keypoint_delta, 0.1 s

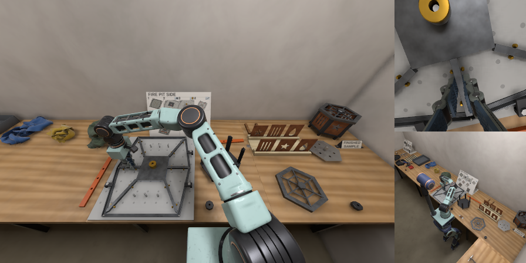R -357 623 393, 0 100 0, 0 0 -100, 12. Base. Camera 1512, 0 69 73, 100 0 0

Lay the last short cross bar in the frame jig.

R500504500500499488500499512 B500500500
